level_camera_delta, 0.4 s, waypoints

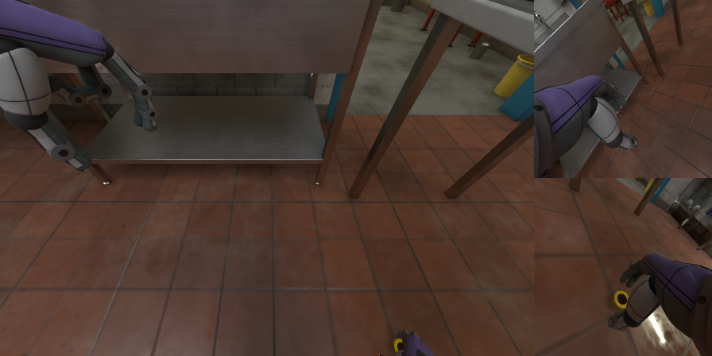R 376 781 4, 0 100 0, 74 0 67, 66, tips 15 6 124, 24 87 125, 7 87 125, -10 40 66. L -165 142 178, -1 100 0, -50 0 -87, 60, tips 16 -9 124, 24 -84 126, 6 -84 125, -10 -40 66. Base. Head 0 50. Camera 887, 0 77 64, 100 0 0

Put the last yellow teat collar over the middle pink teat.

R500500500500500500501t500500500i500500500m500500500r500501500 L500500500500500500499t500500500i500501500m500500500r500500500 B510460499
